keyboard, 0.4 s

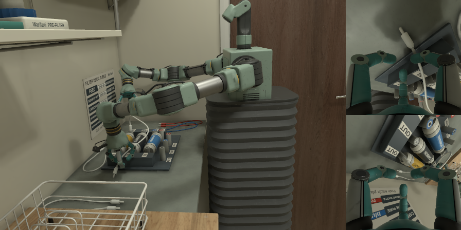R -259 389 1529, 6 84 -54, 0 -55 -84, 33, tips 0 -24 133, 21 12 133, -21 12 132. L -236 503 1108, 10 98 18, -92 2 39, 33, tips 0 24 133, 21 -12 132, -21 -13 133. Base. Camera 552, -2 27 96, 100 6 0

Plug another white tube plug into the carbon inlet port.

L> r33 x1
